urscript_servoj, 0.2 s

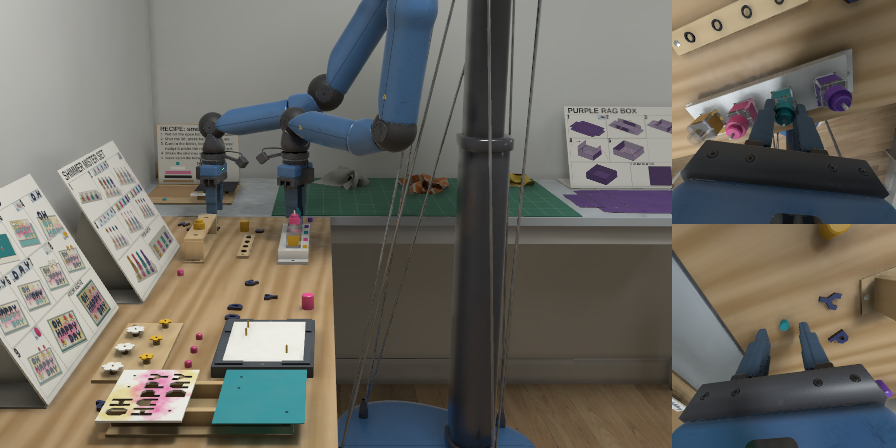R joints 5 24 56 0 -79 4, 564 -262 46, 0 0 -100, 17 99 0, 40. L joints -46 1 94 0 -94 -162, 334 -45 83, 0 0 -100, -47 -88 0, 27. Torso joints 816. Base. Camera 250 1958 536, -1 -97 -23, -100 1 1
servoj([0.0958, 0.4150, 0.9748, 0.0008, -1.3864, 0.0707]) # right
rq_move(146) # right
servoj([-0.8001, 0.0170, 1.6328, -0.0027, -1.6459, -2.8354]) # left
rq_move(182) # left
set_torso([0.816])
set_base([0.000, 0.000, 0.0000])

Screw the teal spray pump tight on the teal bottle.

servoj([-0.8008, 0.0183, 1.6307, -0.0033, -1.6475, -2.8947]) # left
rq_move(206) # left
set_base([0.000, 0.000, -0.0003])
